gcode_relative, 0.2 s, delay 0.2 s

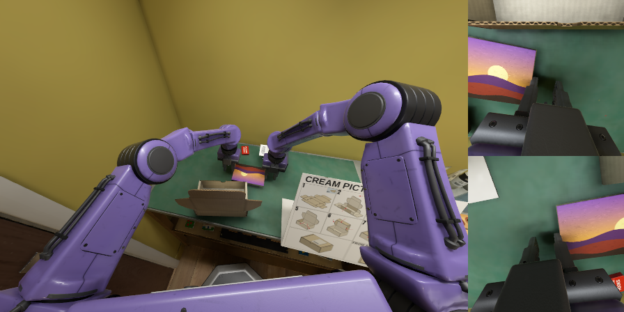R 510 -212 894, -6 1 -100, 30 95 -1, 30. L 570 -22 894, -6 2 -100, 30 95 0, 29. Base. Head -5 50. Camera 127 -7 1517, 64 -6 -77, -9 -100 0

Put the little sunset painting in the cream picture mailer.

T1 G91 G1 X0.0 Y0.0 Z0.0 A0.0 B0.0 C0.0 S30.5
T2 G91 G1 X0.0 Y0.0 Z0.0 A0.0 B0.0 C0.0 S29.7
